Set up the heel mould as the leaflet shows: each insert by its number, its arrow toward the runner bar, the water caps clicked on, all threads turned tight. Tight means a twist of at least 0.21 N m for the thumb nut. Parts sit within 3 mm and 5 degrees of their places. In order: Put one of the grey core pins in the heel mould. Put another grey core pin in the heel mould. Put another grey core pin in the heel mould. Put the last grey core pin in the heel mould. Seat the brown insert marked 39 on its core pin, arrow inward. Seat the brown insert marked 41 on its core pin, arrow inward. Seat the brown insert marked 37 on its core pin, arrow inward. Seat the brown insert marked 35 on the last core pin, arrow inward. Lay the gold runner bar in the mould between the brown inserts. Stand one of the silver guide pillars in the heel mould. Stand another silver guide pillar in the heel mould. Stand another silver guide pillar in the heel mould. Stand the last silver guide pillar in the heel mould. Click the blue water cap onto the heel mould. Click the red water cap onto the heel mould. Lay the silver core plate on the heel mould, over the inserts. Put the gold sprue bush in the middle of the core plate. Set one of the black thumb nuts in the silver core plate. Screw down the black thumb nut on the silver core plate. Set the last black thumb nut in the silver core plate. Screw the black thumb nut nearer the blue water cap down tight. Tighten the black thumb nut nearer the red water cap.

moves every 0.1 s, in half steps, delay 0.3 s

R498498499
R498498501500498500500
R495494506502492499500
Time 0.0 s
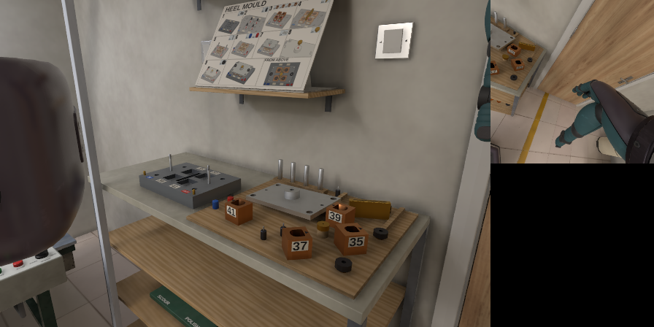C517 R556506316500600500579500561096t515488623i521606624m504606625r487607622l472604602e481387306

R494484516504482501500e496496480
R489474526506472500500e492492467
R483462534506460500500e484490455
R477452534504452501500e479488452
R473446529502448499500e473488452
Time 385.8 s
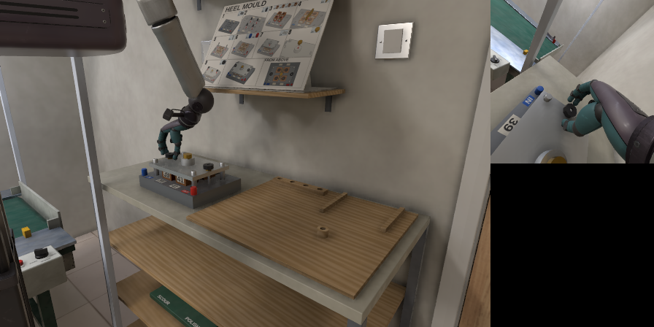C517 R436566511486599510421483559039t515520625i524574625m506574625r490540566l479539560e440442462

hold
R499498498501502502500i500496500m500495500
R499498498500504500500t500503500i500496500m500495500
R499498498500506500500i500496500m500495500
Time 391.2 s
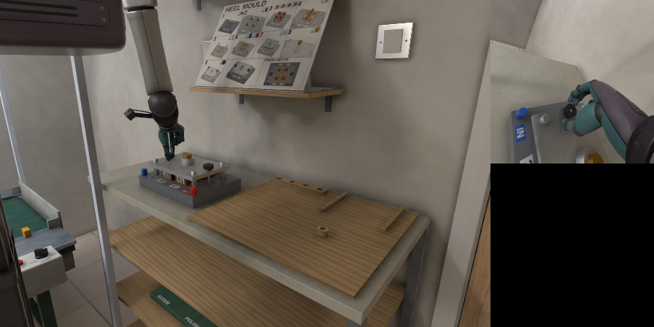C517 R436566511497598517481483597038t516521625i523574625m506574625r490540566l478540559e437434461

R501500496499424502500
hold
R499498496500480500500
hold
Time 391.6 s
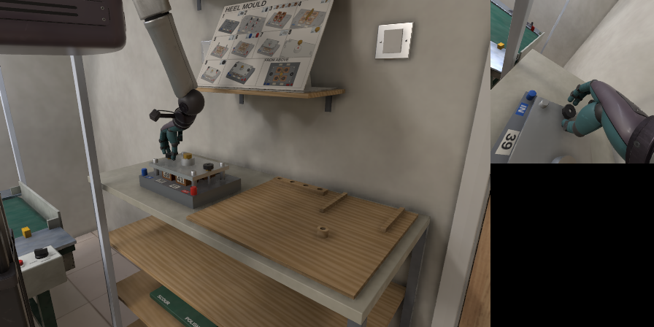C517 R436566511488598514434482573039t515520624i523574625m506574625r490540566l478540559e438439462

R498498499t499499501
Rt500500501
Rt500508501i500491500m500495500
R499498498501502502500t500510500i500490500
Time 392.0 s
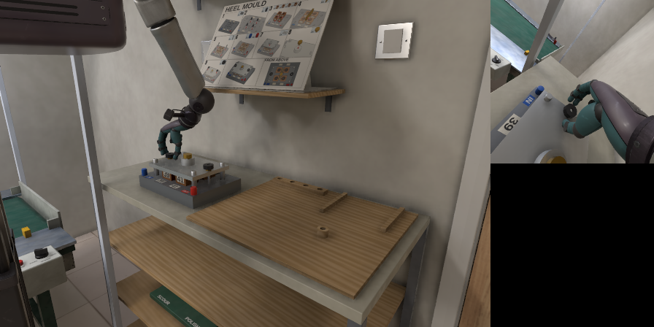C517 R436566511486598510421483558039t515520624i523574625m506574625r490540566l478540559e439443462

Rt500505500i500495500m500495500
R499498498500504500500t500505500m500495500
R499498498500504500500t501500500i500499500m500499500
R499498498502506499500t501512497i499492498m500495498r500500499
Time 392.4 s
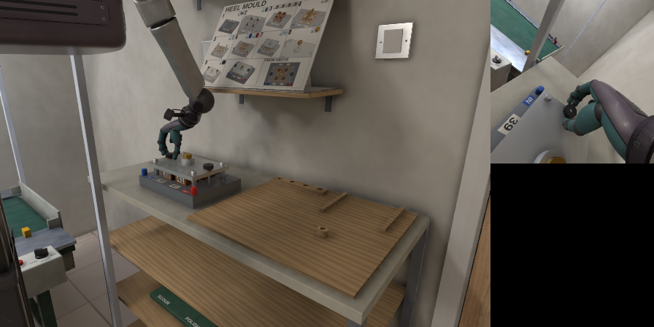C517 R436566511486598510421482558030t515525625i524568626m506571625r490540566l478540559e439443462

R499498498502518499500t502523492i498486496m499490495r500500497l501500498
R497498497502542499500t502520494i499489497m499491497
R497498497500566500500t503520494i499489497m499491497r500500497l501500497
R497496497500584500500t503521493i498488497m500491497r500500497e517454495
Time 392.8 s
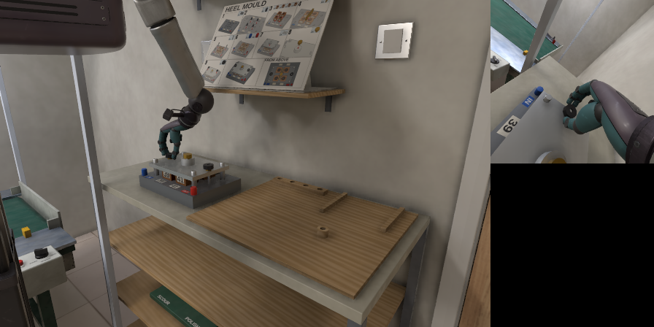C517 R436566511486598510422482560027t515526625i524567626m507569626r490540566l478540559e439442462

R495498497500592500500t503522493l500500498e517460495
R494498495500598500500t503524492r500500497l500500498
R494498495500600500500t503525491i498487496m500491496l500500498
R496498495500602500500t502524492i498488496m500492497r500501497l500501498
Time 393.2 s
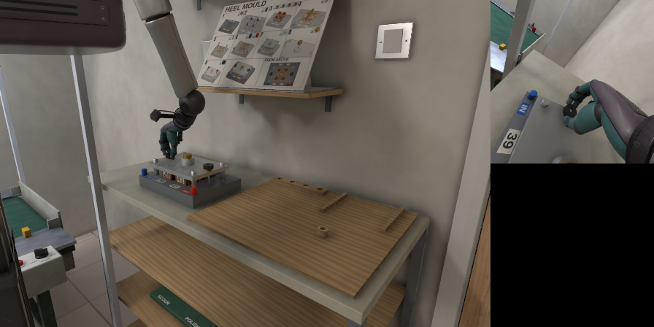C517 R436566511489598515443482580024t515527624i524566625m506567625r490540562l479540556e439438462

R496498495499600498500t502522492r500501497l500501498
R497498497499594498500t503521493i499489496m500492497l500501498
R499498496499588498500i499489497m500492497r500501498l500501498
R499498496501584498500t505520494
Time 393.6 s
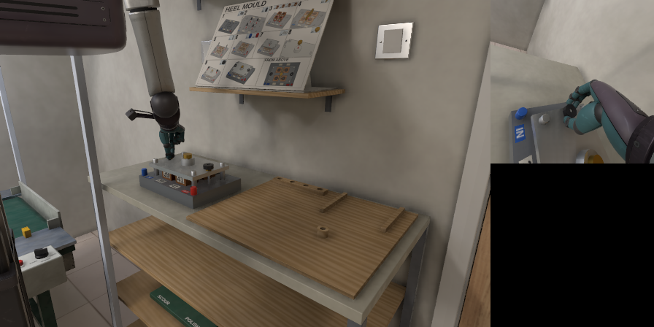C517 R436566511498598518493482598024t514528624i524566625m506567625r490540559l479540554e433434462

R497496497502582499500t504521494r499501499e409514483
R496498499502582499500t503514496i498492497m499495498r499501499e469512495
R496498499500582500500i498492498r499502499e527510507
R498498499500584500500t504515496e556518513
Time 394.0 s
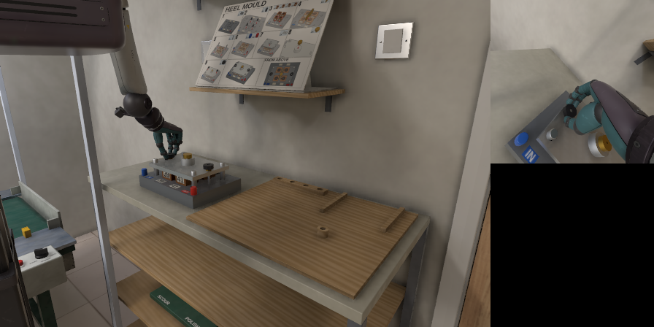C517 R436566511507598516541482589024t514528624i525566625m507567625r490541556l478541551e414434460

R499498498498586501500t505519495i498490498m500493498r500501500
R499498496498574501500t506523493i498488497m500491497
R500498494498548501500t507524492i498488496m500490496
R500498492498524501500t508522493
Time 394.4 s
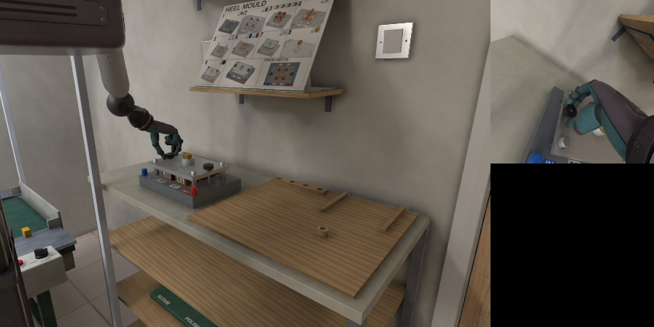C517 R435566512514598513576481562024t512528624i524566625m506568625r490543556l478542551e413436460

Rt506518494i498489496m500492497
Rt505519494i497488496
Ri497487496
Rt503515496i498490497m500493498
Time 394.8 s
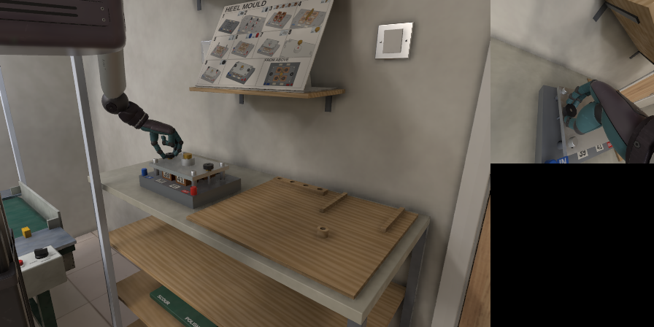C517 R435566512517598507592482535023t514529624i524566626m506568625r490543556l478542551e418440461

Rt501505499i500496499m500498499
R498498494500498500500t500499500i501501500m500501500
R499498496500494500500t500497500i500503500m500503500
R499498496500488500500t499495500i500505500m500505500
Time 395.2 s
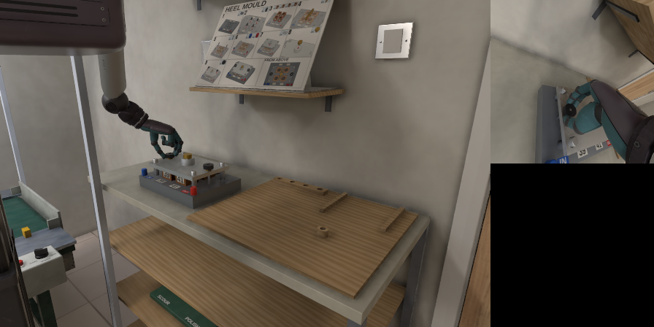C517 R435566512517598506592482534024t515529624i524567625m507568625r490543556l478542551e418440461

R501498496502466499500t499492500i499506500m500507500r500498503l500498504
R501498498502444499500t500494500m500503500r500497504l500499503e471476494
R501498496502428499500i499502500r500498507l501498506e442470486
R500498494500424500500r500500504e426482483
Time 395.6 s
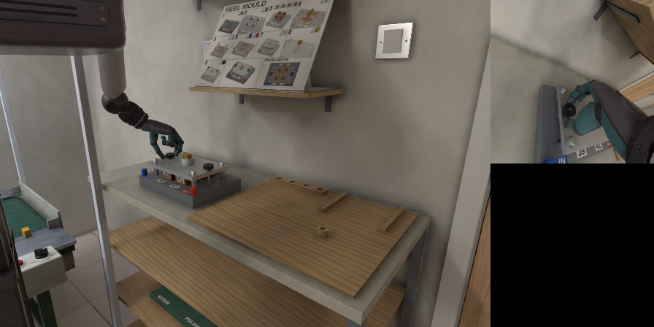C517 R435566511516598507591482538032t515525624i525571626m507572625r490543556l478542551e418440461

R502498491500422500500r500500503l500500503e439490485
R503498491498422499500t499498501i500499500r500500502l500500502
R505498490498422499500r500499503
R504500493498422501500r500500502
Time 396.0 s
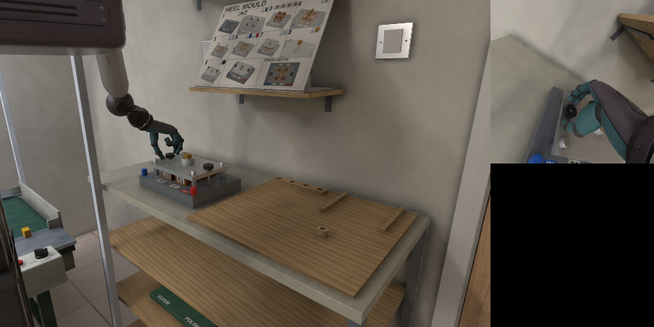C517 R435566512513598514570481569039t516521624i524575626m507574625r490541563l479539557e411436459

R503500495501418502500r500500502l501500501
R501500496501412502500t499500500
R501500496501406502500
R501500498501400502500e638506501
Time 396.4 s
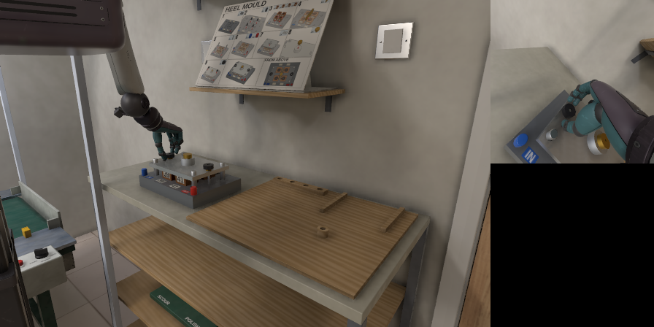C517 R436566511507598516534482592039t515519625i524574626m507574625r490540565l478539559e413434459

R504500499503398503500e608514497
R506500500503398503500e552526499
R506500498501402502500e515536502
R503500497498406501500t499499499
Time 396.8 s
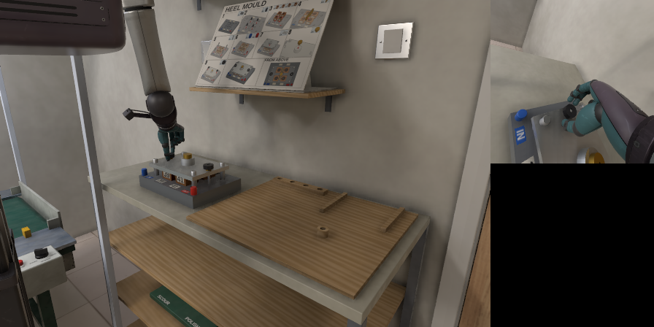C517 R435566511498598517484483597038t515520625i524574626m507574625r490540566l479539559e432433462

R503500495498428501500t499498499
hold
Rt499498500
hold
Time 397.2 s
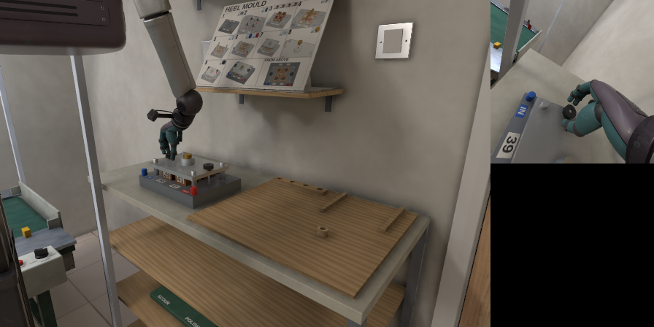C517 R436566511489598514437482576038t515521624i524574626m507574625r490540566l479539559e439438462

hold
hold
Rt500499501
Rt500500501i500497500m500498500
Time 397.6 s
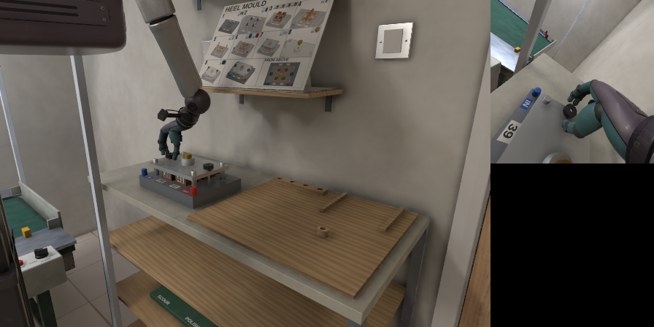C517 R436566511487598512428483567039t515519624i524574626m507574625r490540566l479539559e440440462

Rt500510501i500494500m500490501
Rt500510500i500494500m500490500
R499500498500502500500t500506500i500494500m500495500
R499500496500504500500t500502499i500498499m500498499
R499498496500506500500t501512496i499494498m499493497r500500498l500500499
R499498496502508499500t502522493i498491497m499488495r500500497l500500497
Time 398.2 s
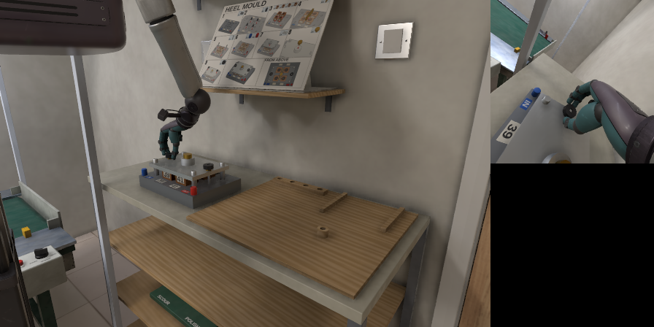C517 R436566511487598512428482567027t515526625i524568626m507568626r490540566l479539559e440440462

R499498496502522501500t502520494
R497498497502540501500t502521494i499491498m499487496r500500497e494484500
R498496499501566502500t503523492i499490497m499486495r500500497l501501498
R496496499500586500500t504526491i499489497m499485494l501501498e461474501
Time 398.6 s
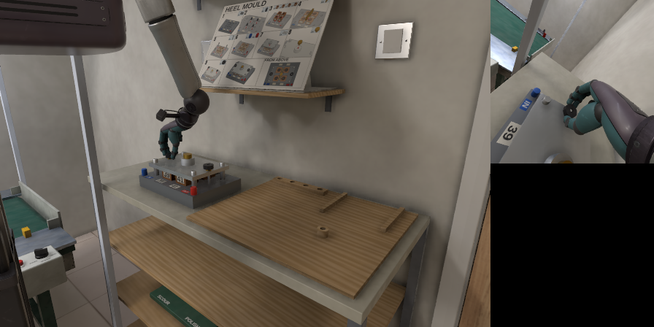C517 R436566511487598512430482570023t515528624i523566625m506567625r490540564l479539558e440440462

R497498497500600500500r500500497l501501498
R497498497499604498500t505525491i498491497m500486494l500500498e402486500
R499498496499604498500t506523493i498493498m500487495r500501497l500500498e367494494
R499498496499602498500t507520494i499495498m500489496l500500498
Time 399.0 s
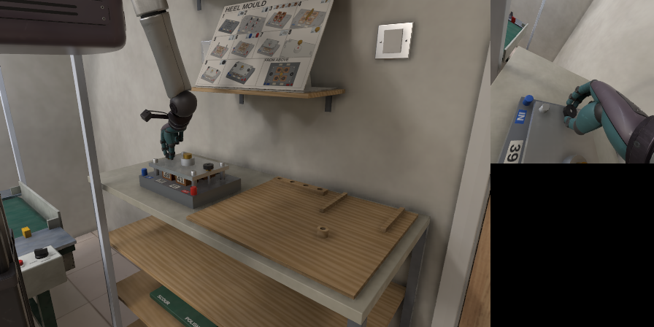C517 R436566511492598517460482590022t513528624i524564625m506567625r490540561l479540555e438437462

R501498496499596498500t507517495i499496499m499490496r500501498l500501498
R501498496501586498500t509515496i499497499m499491497r500501498
R501498496502576499500t509514496i499498499
R503498495502570499500m498489496r499501499l500501499
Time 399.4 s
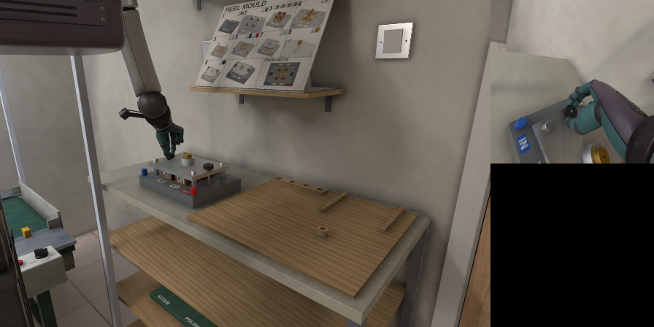C517 R435566511502598517514482598022t510528624i524563624m507568626r490541558l479540552e421435461

R503498495500568500500t510514496i498497499m498488495r499501499e406522465
R501498496500564500500t511517496i498495499m498486495e451514481
R501498496500564500500t511519494i497493498m500485494r500501500e509500503
R503498495500564500500t512520494i497493498m500485494e556492521
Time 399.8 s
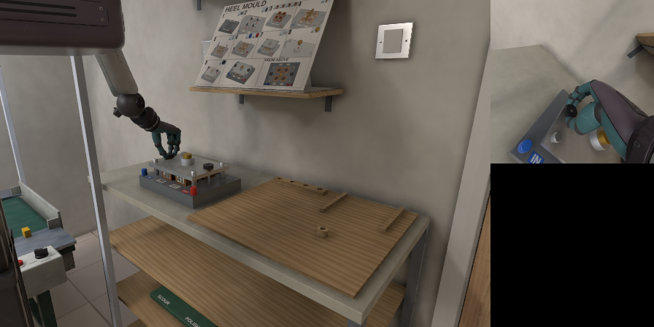C517 R435566512509598515552482584023t510529623i525564624m506569626r490542556l478542551e402437456

R503498495500568500500t514520494r500501500
R504498493498566501500t515519494i497494498
R503498491498548499500t516518494
R502498491498528501500t516517495m499487495
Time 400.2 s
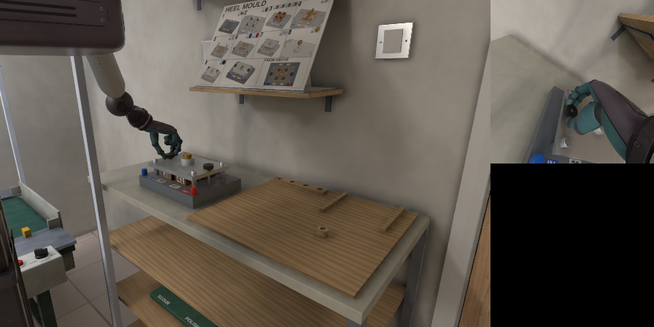C517 R435566512514598512576482562022t509529623i525564624m507569626r490543556l478542551e398438455

Rm499489496
hold
hold
Rt512516496m499489496
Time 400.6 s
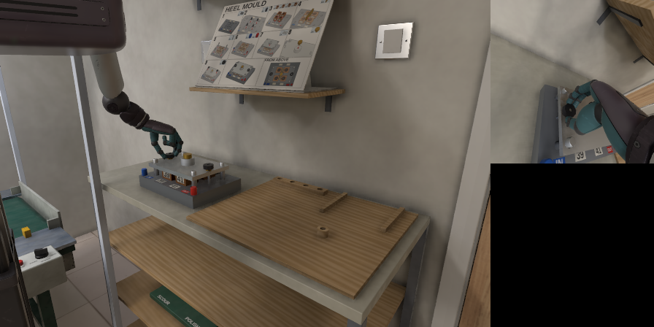C517 R435566511516598508589482542022t511529623i524566625m507567625r490543556l478542551e406439458

Rt507508498i499496499m500495498
R499498496502500499500t500499500i500501500m500501500
R499498496502498499500t500498500i500502500m500502500
R499498496502490499500t500495500i500504500m500504500
R499498498502468499500t502492501i499507500m500506500r500498502l500499502
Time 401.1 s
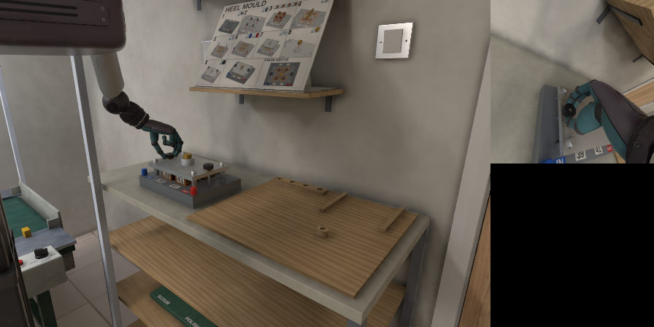C517 R435566511516598507589482541023t510529623i525567625m507567626r490543556l478542551e407439458

R501496498502442499500t504492501i499507500r500497504l500499503
R501496496500430500500t504495501i499503500m500503500r500498507l501498506e427500474
R502498493498432501500t504496500l501499503
R503498491498436499500i500498500m500499499r500499504
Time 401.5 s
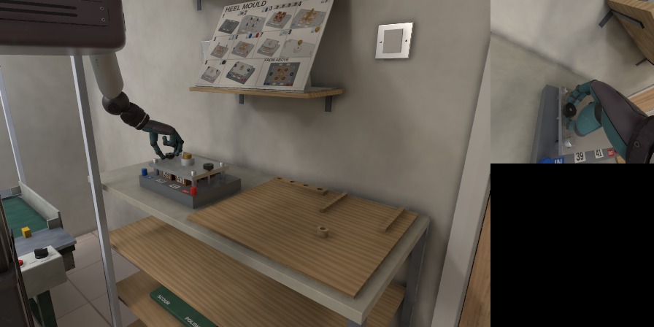C517 R435566512516598510585482550034t511524624i524573625m507573626r490542557l478541552e405439458

R505500490498438499500r500500502l500500502
R504500493498434501500t500500501r500500502e581484528
R503500495501428502500t500501500r500500502
R499500496501430502500r500500502l500500502
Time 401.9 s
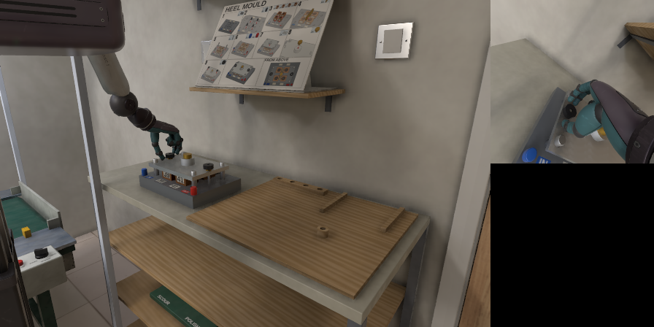C517 R435566511511598515560481578040t515519624i524574625m507574625r490540563l478540556e397438454

R497500497501450504500
Rt499500500
Rl501499501
Rt498498500
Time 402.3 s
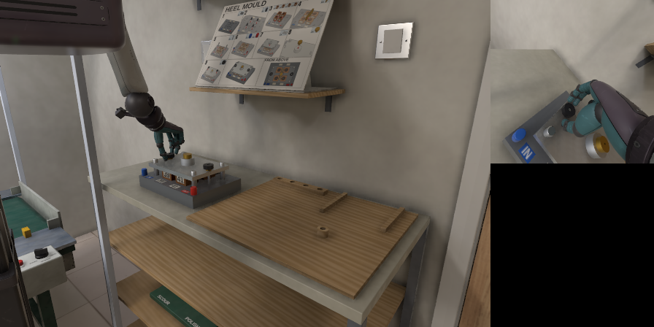C517 R436566511506598517527482595038t516521624i524574625m507574625r490540566l478540558e410435459

Rt499498500
Rt499502500i500497500m500497500
Rt500501500i500498500m500499500
R499498498502502499500t501512498i499495499m500495499r500500498l500500499
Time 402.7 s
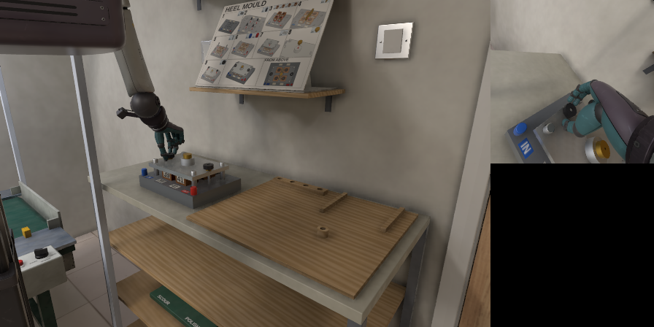C517 R436566511503598517521483596038t515520624i524574625m507574625r490540566l479539560e416435460

Rt503525493i499488497m499489496r500500497l500500497
R499498498500504500500t504536487i498482495m499483494l501500497
R499498498500506500500r500500497
R499496498500508500500t503530488i498484495m500484494r500500497l501501497
R499496498502516499500i498484495m500484494
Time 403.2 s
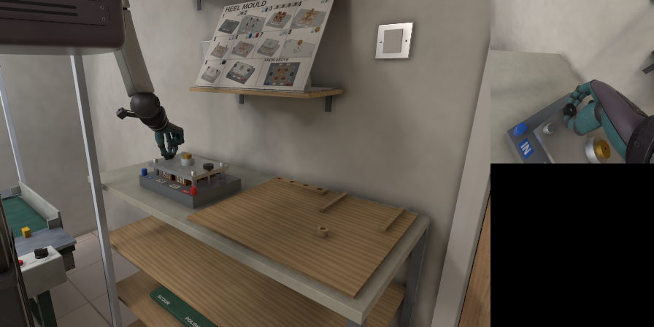C517 R436566511503598518521482596024t516529623i524568624m506569624r490540564l479539558e416435460

R499498498502524499500t501522492i498488497m500487496r500500497
R499498498502538499500t501521493m499488497r500501497l500500498
R499498498499548498500t502522492m499487496l500500498
R501498498499556498500t504525491i498488497m499486495r500501497l500500498
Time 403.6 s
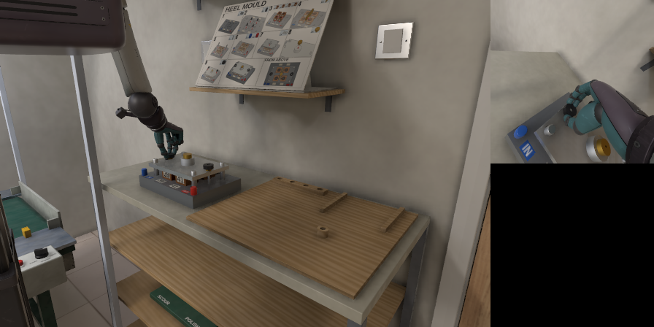C517 R435566511504598517527482595022t516530623i524567624m507568624r490540561l479540555e414435460

R501498498499560498500t506526490m499485494l500501498
R501498498502562499500t509526490r500501498e434518476
R501498496502564499500t511525491i498491497e484510494
R503498495500564500500t513523493i498493498m499486495r499501499l500501499
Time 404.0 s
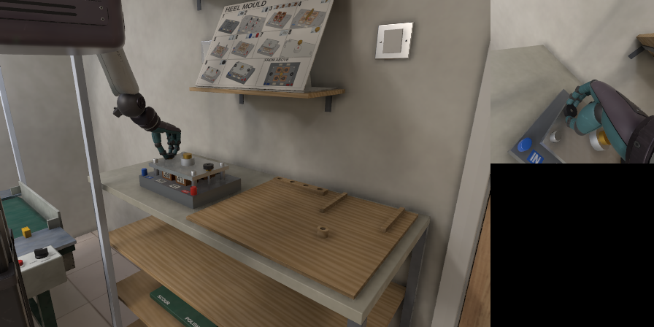C517 R435566511509598515550482585022t510530623i524565624m507569625r490541558l479540552e403436457

R504498493498564501500t515521493i499495498r499502499
R506500492498560501500t516519494i499496499m498487495
R507500489498552501500t517518495i499498499m498488495
R507500488498538499500t518517495
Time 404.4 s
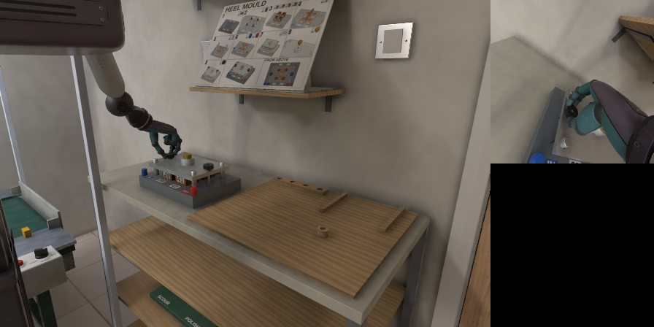C517 R434566512514598513575481564021t507530622i524562624m507570626r490542556l478542551e397438455

Rt518516495m499485494
Ri497497499
Rt518517495i496496499m499483494
Rt504516494i497494498m499481492
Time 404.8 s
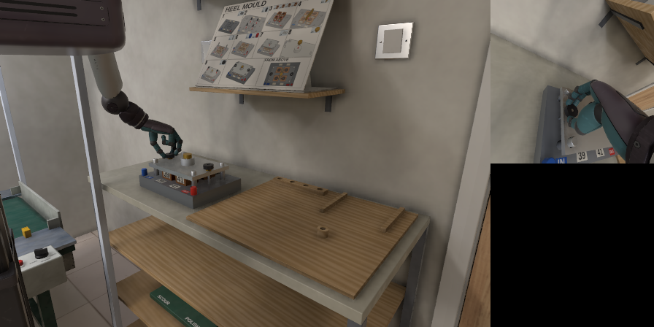C517 R434566512516598509588482544021t508531622i525563624m506572626r490543556l478542551e404439457

Rt499516494i497493498m499479491
Rt493511495i499495498m500486494l500500501
Rt493500500i499502500m501493497r500499502l501499503
Rt491485504i500510502m501501500r500498506l501498507
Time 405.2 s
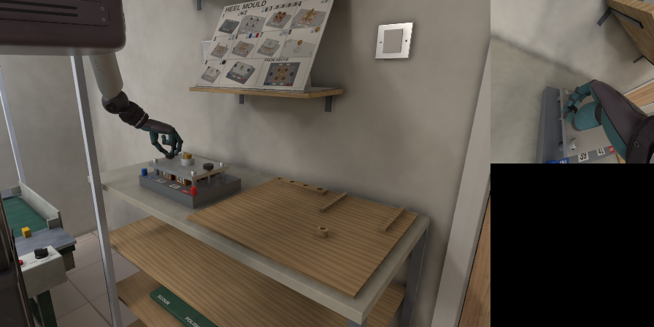C517 R434566513516598508589482541008t526542620i524560623m505569625r490543556l478542551e405439458

Rt490478504i501514502m501504500r500498509l501498504
Rt489477504i500514502r500498507
Rt489482502i499510501m500503500r500499505l500500502
Rt497494500i499503500m500501500r500500502l500500503
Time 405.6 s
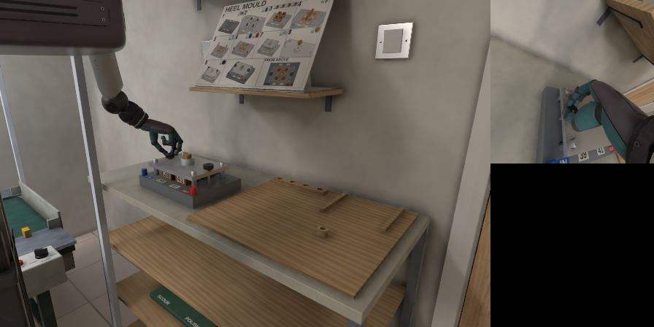C517 R434566513516598508589482541016t524537621i524564624m506572625r490541560l479540555e405439458

Rt500500501i500499500r500500501
R499500498t502502500
hold
Rl501499501
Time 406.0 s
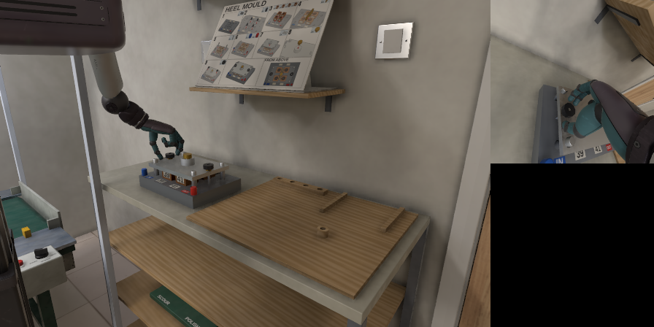C517 R435566511517598507590482540042t513518624i523576625m506574625r490540566l478540558e405439458

Rt502501500
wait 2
R503468495500498500500t501497500i500502500m500502500e490472495
R506440492500492500500e489442491
R523428480502470499500t500497500m500502500
R541442463502448499500t499499500e431444466
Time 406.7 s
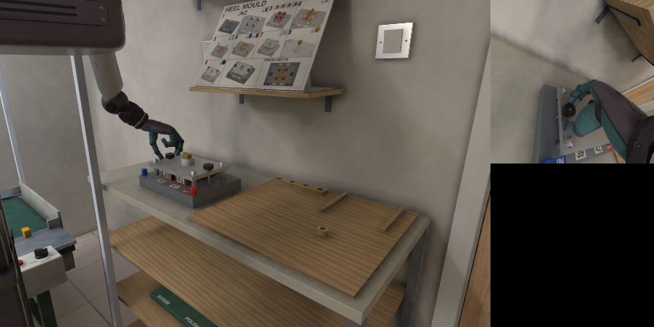C517 R435566511517598507590482540039t515520624i524574625m506574625r490540566l479539560e405439458

R550462452500440500500e423472465
R547476448498446501500e454484478
R542484452496452501500e522476504
R541488456498452501500e589464526
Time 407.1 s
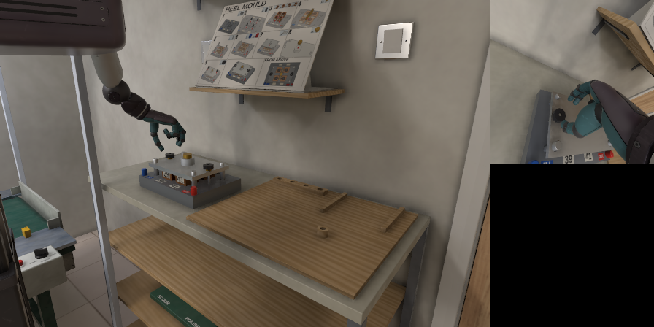C517 R438557510516598511583481552044t516517624i524576625m506576625r490540566l479539560e401430455

R546490457498444501500e655454537
R547490455501436502500e686462534
R552490451501428504500
R557492445503420503500
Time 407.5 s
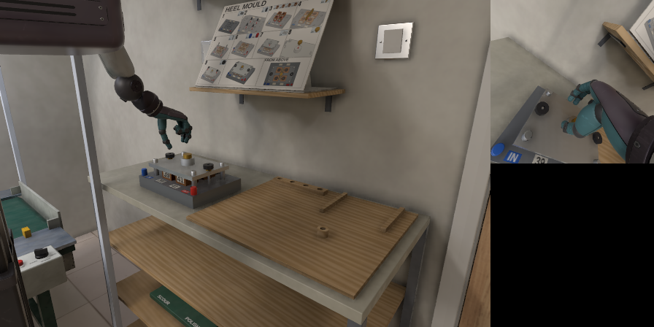C517 R446554502513598513565482574044t515517624i524576625m506576625r490540566l479539560e400426454

R560498442501416504500
R563504437501414504500
R564514435501414502500e632530488
R567520436501414502500e613542487
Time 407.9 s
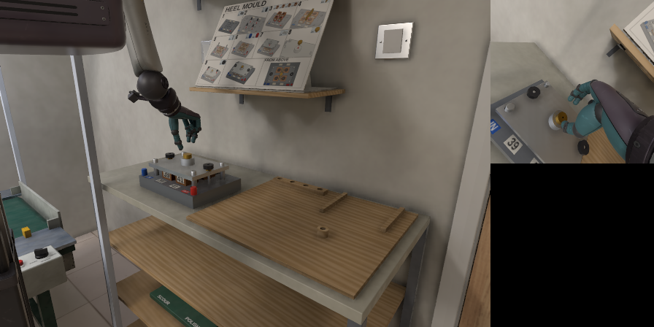C517 R455552496507598516533482593044t515517624i524576625m506576625r490540566l479539560e428421459

R561524440501418502500e592548487
R557524445501426502500e572554491
R544526458501446502500e552550493
R529526471500464500500
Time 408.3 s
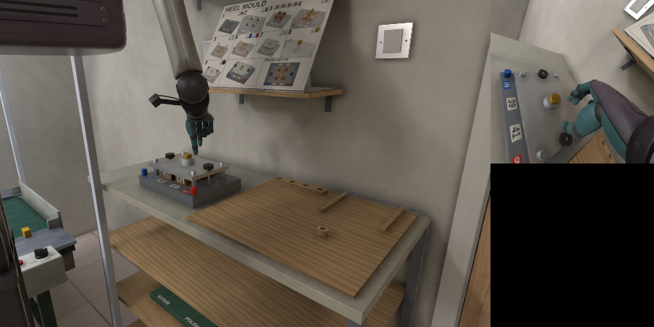C517 R465554486498598518488482598044t515517624i524576625m506576625r490540566l479539560e450424458

R514524483500482500500
R504518493
hold
R501506498
